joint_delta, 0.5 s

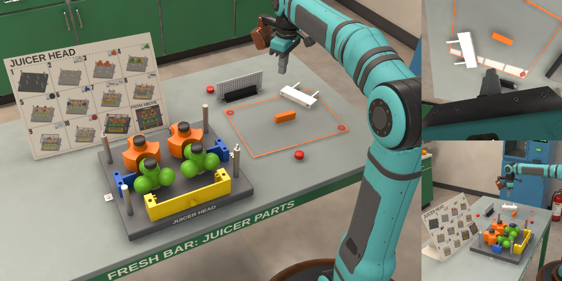R joints 13 -1 99 0 82 -41, 635 -133 155, 0 0 -100, -47 89 0, 0. Base. Camera -252 559 884, 66 -32 -68, -45 -89 -1

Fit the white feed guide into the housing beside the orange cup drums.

R531515508502478767565 B500500500
